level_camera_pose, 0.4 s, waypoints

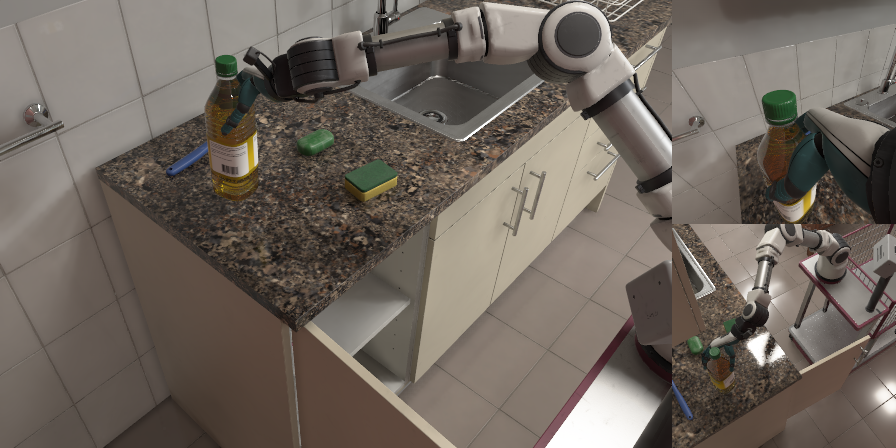R -198 607 954, -66 74 -8, -12 0 99, 79, tips 14 4 125, 21 97 125, 3 99 125, -14 94 122. Camera 1728, 0 68 74, 100 0 0
R451652489434574492488500599079t500500500i500500500m500500500r500500500

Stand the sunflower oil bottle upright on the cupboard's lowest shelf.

R466647468434575494491500600064t505542493i499482502m501487500r502492500
